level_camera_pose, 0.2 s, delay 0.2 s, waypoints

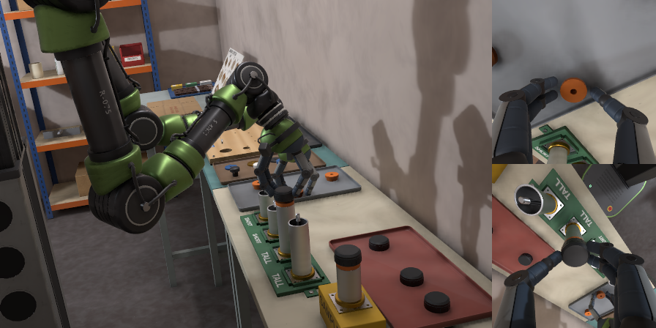R 37 435 1062, -3 100 2, -91 -3 42, 34, tips 0 -25 144, 12 26 146, -12 26 146. L 80 575 1393, -2 100 1, 91 3 -41, 48, tips 0 33 145, 12 -32 147, -12 -32 147. Base. Camera 1439, -3 33 94, 99 10 0
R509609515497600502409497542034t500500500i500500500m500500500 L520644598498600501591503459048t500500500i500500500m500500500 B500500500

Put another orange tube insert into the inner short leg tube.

R509609515497600502409497542019t500511497i500491498m500490498 L520644598497600501590503457038t500493500i500507500m500507500
